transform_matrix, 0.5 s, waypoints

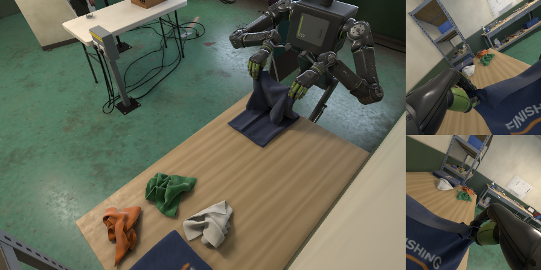R 494 -52 1036, 38 14 -91, 92 -1 39, 0, tips 16 38 126, 21 53 126, 9 53 127, -12 47 122, -27 49 109. L 493 164 1036, 39 -15 -91, -92 1 -39, 0, tips 16 -37 125, 21 -53 126, 6 -52 127, -12 -47 122, -27 -49 109. Base. Camera 1432 575 1849, -43 -50 -76, -72 69 -5
right matrix: -0.046 0.922 0.384 0.494 0.990 -0.010 0.143 -0.052 0.136 0.387 -0.912 1.036; gripper: 0.000; thumb: 0.016 0.038 0.126; index: 0.021 0.053 0.126; middle: 0.009 0.053 0.127; ring: -0.012 0.047 0.122; little: -0.027 0.049 0.109
left matrix: -0.063 -0.920 0.387 0.493 -0.989 0.007 -0.145 0.164 0.131 -0.392 -0.911 1.036; gripper: 0.000; thumb: 0.016 -0.037 0.125; index: 0.021 -0.053 0.126; middle: 0.006 -0.052 0.127; ring: -0.012 -0.047 0.122; little: -0.027 -0.049 0.109
base: 0.000 0.000 0.000

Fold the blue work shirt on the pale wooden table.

right matrix: -0.047 0.921 0.386 0.494 0.990 -0.010 0.143 -0.051 0.135 0.389 -0.911 1.036; thumb: 0.020 0.077 0.106; index: 0.019 0.032 0.116; middle: 0.005 0.038 0.120; ring: -0.012 0.048 0.122; little: -0.027 0.048 0.109
left matrix: -0.063 -0.920 0.387 0.493 -0.989 0.007 -0.146 0.165 0.132 -0.392 -0.911 1.036; thumb: 0.019 -0.073 0.107; index: 0.019 -0.033 0.117; middle: 0.005 -0.039 0.120
base: 0.023 0.000 0.000
